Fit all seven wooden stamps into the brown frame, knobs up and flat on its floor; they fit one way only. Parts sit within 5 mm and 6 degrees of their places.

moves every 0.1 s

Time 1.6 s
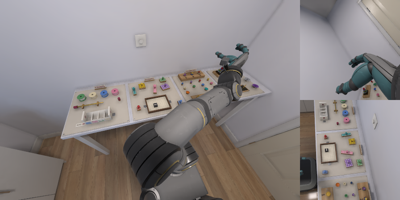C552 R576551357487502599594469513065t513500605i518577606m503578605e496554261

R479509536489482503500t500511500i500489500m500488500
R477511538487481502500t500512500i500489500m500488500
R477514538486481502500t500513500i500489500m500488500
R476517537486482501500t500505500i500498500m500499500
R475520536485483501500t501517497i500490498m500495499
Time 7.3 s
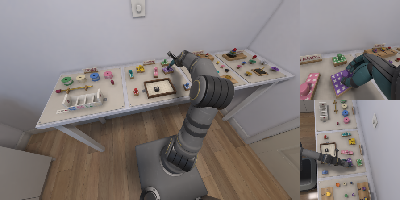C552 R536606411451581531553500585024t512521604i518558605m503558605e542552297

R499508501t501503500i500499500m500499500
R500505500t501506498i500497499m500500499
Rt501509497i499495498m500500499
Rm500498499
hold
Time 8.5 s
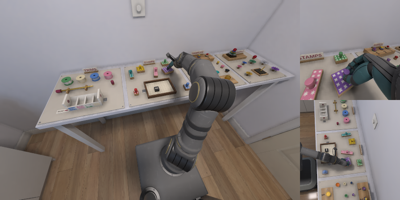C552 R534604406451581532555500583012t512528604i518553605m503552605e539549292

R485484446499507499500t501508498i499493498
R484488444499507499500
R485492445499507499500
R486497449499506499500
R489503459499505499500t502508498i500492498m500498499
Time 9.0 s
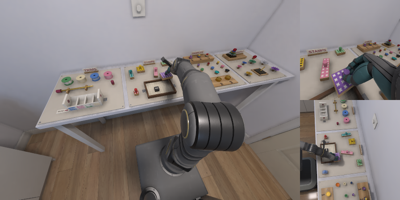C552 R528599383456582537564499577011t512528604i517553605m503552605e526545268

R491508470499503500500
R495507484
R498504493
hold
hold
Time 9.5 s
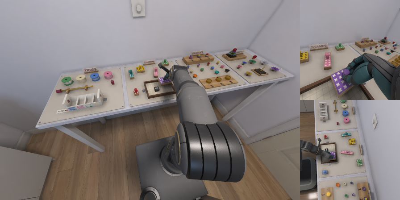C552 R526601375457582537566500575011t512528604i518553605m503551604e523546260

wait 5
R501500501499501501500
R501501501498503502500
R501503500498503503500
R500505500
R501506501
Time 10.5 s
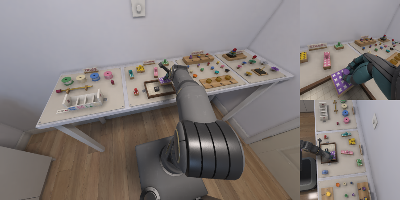C552 R526602375456582537568503574011t512528604i518553605m503551604e523546261

R501506502
R502506503
R502506503
R502506504
R502505503
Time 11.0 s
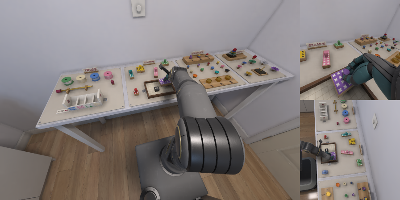C552 R526605376456582537568503574011t512528604i518553605m503551604e524545263

R501505502
hold
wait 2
R501500501
hold
Rt502506499i500495499
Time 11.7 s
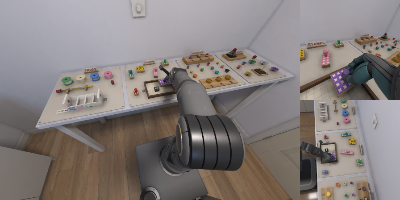C552 R527606376456582537568503574011t513528604i518553605m503551604e524545264

R500501501t500502500i500499500m501500500
Rt500499500i500501500m500501500
Ri500502500m500502500
Rt500498499i500503499m499503500
Rt500498500i500503500m500503500
R501498500t500493500i500506500m500506501
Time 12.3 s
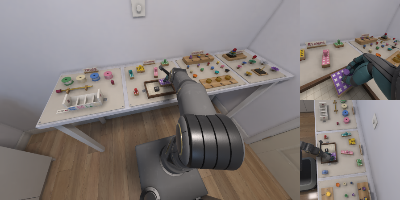C552 R526607376456582537568503574017t512525604i518556605m503553604e524545264

R501492500i500504500m500506501
R499483500500499500500i500503500m500505501
R494472498500497500500
R486467493500495499500
R472472484500493499500m500501500
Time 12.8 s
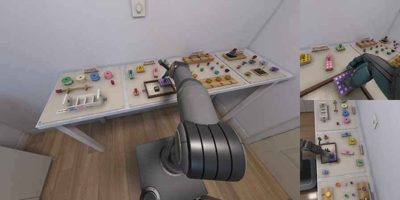C552 R524597375455582535565503576028t512519604i518560605m503559605e523546261

R460483476500492499500
R452495471500492499500
R450502470500492499500
R449507470500492499500
R450509471500492499500
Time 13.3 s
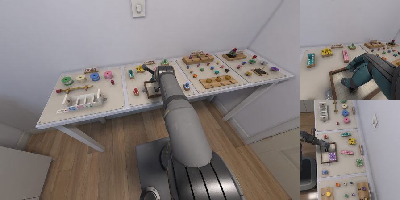C552 R505595363453583531556501583028t512519604i518560605m503560605e519550248

R452510472500492499500
R456510475500493499500e503507483
R465508480500495499500e506504489
R474506485500497500500
R486503492
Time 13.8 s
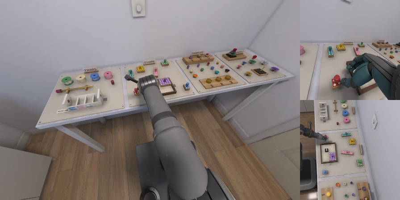C552 R486599352452583527549500587028t512519604i518560605m503560605e519553241

R494501497
hold
hold
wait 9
R495505504
R490511506
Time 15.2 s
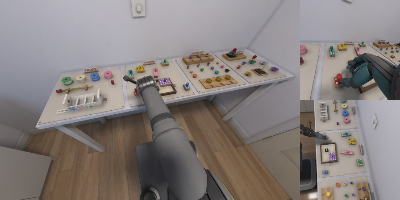C552 R485600352451583527548500587028t512519604i518560605m503560605e519553241

R487516507
R489517506t501503500i500498500m500497500
R493515504t501508500i500492500m500492500
R497511503t500511500i500489500m500489500
R500500501t500503500i500498500m500499500
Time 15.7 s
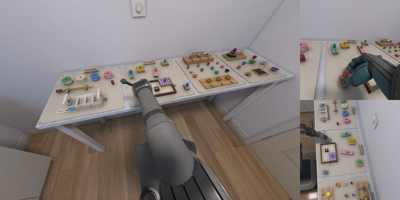C552 R481605354452583527548500588020t513523604i518556605m503555605e516552244

Rt500507498i499496499m500498499
R500500501t501508498i499496499m500498499
hold
Rt500504499
hold
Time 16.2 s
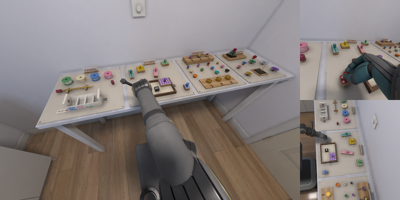C552 R481605354451583527548500588005t514532603i517549605m503551605e516552244

Rt500499500i500501500m500501500
R501501500t499493501i501506500m500505500
Rt499488502i501510501m500509501
R500501501t499487502i500510501
R500500501t499490500
Rt500495500i500503500m500502500
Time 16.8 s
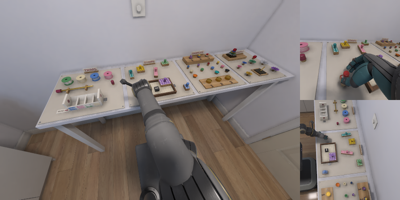C552 R480606354451583527548500588028t512519605i517560606m503559606e516552244

Rt500499500
R501498501
R503494500
R505489498
R510485495
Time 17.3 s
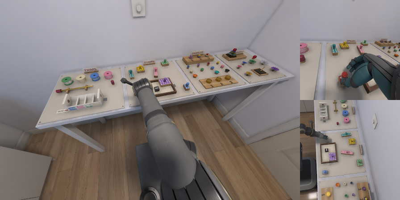C552 R482603353451583527548500587029t512519605i518560605m503560605e517552244

R514484493
R513488494
hold
hold
R501500501
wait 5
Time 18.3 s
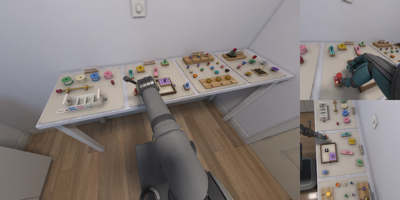C552 R485600351451583527548500587029t512519605i518560605m503560605e519553240

R495505504
R490511507
R487516509
R489517508t500504500i500497500m500497500
R493515505t500510500i500491500m500491500
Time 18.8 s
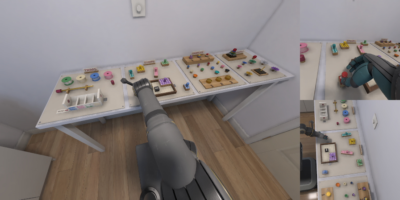C552 R481605354452583527549500587026t513520605i518559605m503559605e517552244

R497511503t500506500i500494500m500495500
R499507502t501506498i500496499m500498499
R500504501t500502500i500497500m500497500
Rt500499500i500495500m500495500
Ri500501500
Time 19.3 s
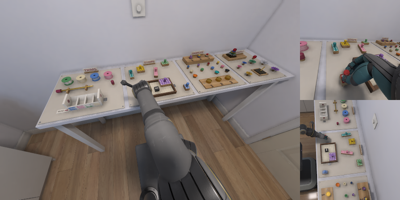C552 R480607354451583527548500587014t513525605i518552606m503551605e516551245

Rt500502499i500498499m500500499
Rt501507498i500497499m500500499
Rt501509497i499494498
R502498501t500505499i499496499
R509490503
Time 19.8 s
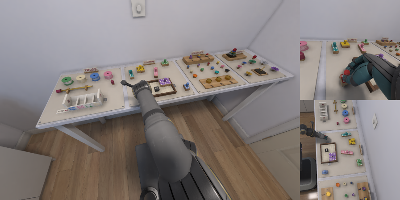C552 R481607354451583527548500587012t513527604i517552605m503551605e516551245

R519482505t501505499i500495499
R535477509499501499500t501507498
R549478512499502499500m500499499
R559482514500503499500i500494498m500498499
R562488515500503499500
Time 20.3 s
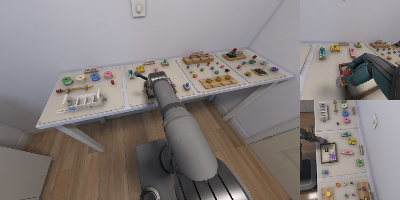C552 R499598358453584528550500586012t513527604i518552605m503551604e522550245

R561494515500503499500t501508498i499493498
R557499514500503499500t501509498
R546505511t501510498i499493498
R534508508t501510497
R519508505i500492497
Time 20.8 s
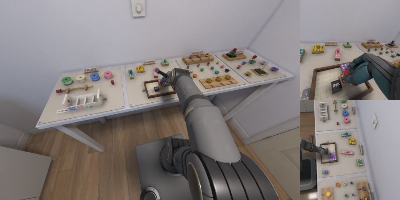C552 R520599363454584529553500585011t512528604i518552605m503551604e527548248

hold
R502502501500501500500
hold
hold
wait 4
R500500501499501500500
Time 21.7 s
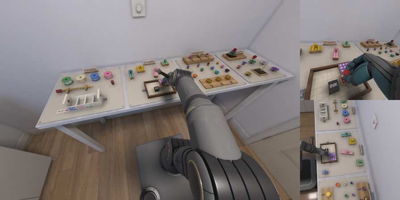C552 R521600363454584529553499584011t512528604i518552605m503551604e528548249

R500501501497504501500
R500503500497505502500
R500505500
R500506500
R500507501499500500500t503509498m501498500
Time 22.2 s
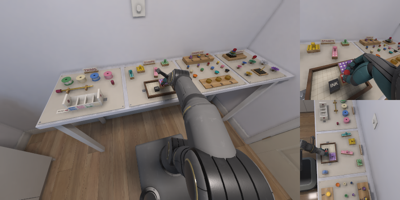C552 R521601363454584529557503582011t512528604i518552605m503551604e526548250

R499507501
R499507501
R498506501
R498506501
R498506501
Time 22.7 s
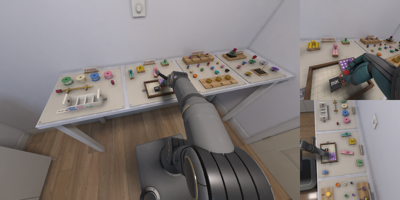C552 R520604363454584528557503582011t514527605i518552605m504550605e526548251

R499506501
R499505501
hold
R500502501
Rt501507498i499495499m500499500
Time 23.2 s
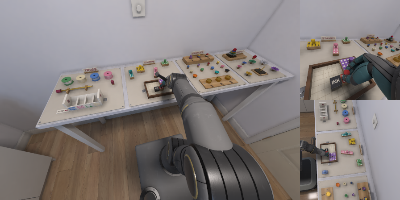C552 R519606363454584529557503582011t513527605i518552605m504550605e526548251

hold
hold
Rt501505499i500496499
R500502501t500502500i500499500m500499500
Rt500499500i500501500m500501500
Rt500499500i500502500m500502500
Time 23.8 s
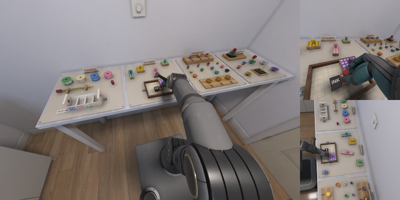C552 R520606363454584529557503582013t513526605i518553606m504551605e526548251

Rt500498500i500502500m500503500
Rt500498500i500503500m500503500
Rt500494500i500506500m500506500
R500498501t500494500m500507500
R500493501
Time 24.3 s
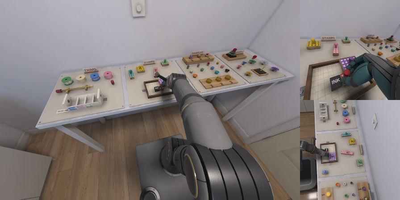C552 R519606363454584528557503582026t513520605i518559606m504558605e526548251

R500486502500498500500
R501477508501493501500
R501470517501488501500
R501470530501484501500
R500475542501482501500
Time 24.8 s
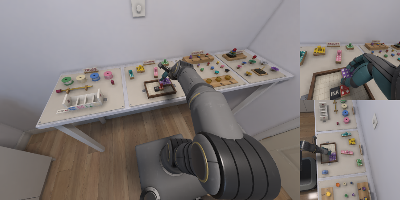C552 R519596370450584522545503589029t513519605i518560606m504560605e530546255

R500486551502481502500
R499496556502480502500
R499504557502480502500
R499508556503480501500
R499512553503481501500
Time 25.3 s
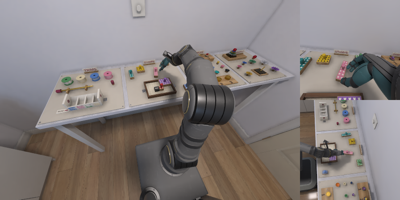C552 R519595393444582507516502599029t513519605i518560606m504560605e532546283

R500513549502483502500
R500513540502487502500
R500511531501491501500
R500507518
hold
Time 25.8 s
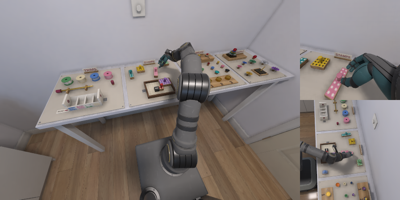C552 R519600407442582499499501600029t513519605i518560606m504560605e532555304

hold
hold
hold
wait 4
R493505500
R487510499
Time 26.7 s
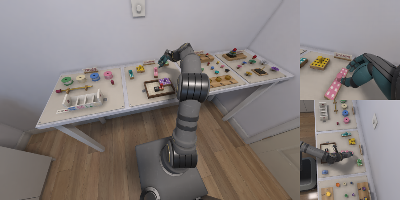C552 R518601407442581500500500600029t513519605i518560606m504560605e532555305

R484515499
R486517499t500505500i500496500m500497500
R491515500t500508500i500490500m500492500
R495512500500500501500m500488500
R499507500t500506500m500495500
